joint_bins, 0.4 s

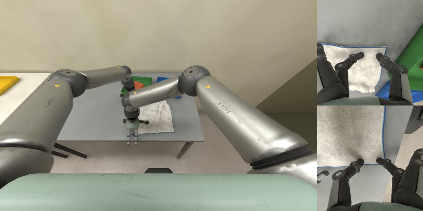R joints 88 -15 -120 77 -53 4 2, 430 169 18, 0 13 -99, -100 -4 0, 29, tips 0 -24 145, 23 101 131, 0 23 146, -23 101 131. L joints 84 18 -116 54 -59 16 -47, 652 172 18, 0 -12 -99, 100 2 0, 29, tips 0 24 145, 23 -103 129, 0 -23 146, -23 -102 130. Torso joints 777. Base. Head 0 53. Camera 129 2 695, 60 0 -80, 0 -100 0

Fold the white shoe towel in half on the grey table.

128 128 128 126 128 129 127 47 128 131 128 128 128 128 128 125 128 128 128 128 128 129 129 131 128 127 129 46 128 124 128 128 128 128 128 131 127 128 128 128 128 128 128 128 128 128
